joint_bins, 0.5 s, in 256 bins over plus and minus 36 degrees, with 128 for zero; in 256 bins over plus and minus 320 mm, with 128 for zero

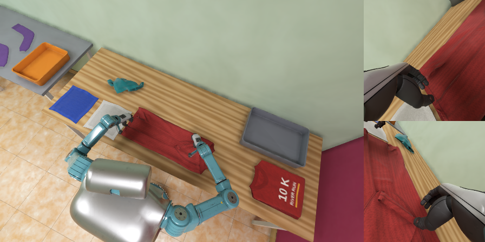R joints 62 46 -71 101 51 -46 22, 540 -155 88, 9 6 -99, 81 58 11, 36, tips 15 22 125, 21 72 126, 4 73 125. L joints 7 39 0 118 36 -72 9, 460 329 79, 5 -1 -100, -98 17 -5, 26, tips 15 -26 124, 21 -68 125, 4 -67 125. Torso joints 322. Base. Camera 77 -178 1296, 43 13 -90, 44 -90 8

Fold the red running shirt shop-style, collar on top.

131 133 122 128 151 141 92 226 128 120 128 128 136 128 128 136 128 128 128 128 128 128 128 128 70 128 128 128 128 128 128 128 128 128 128 128 128 128
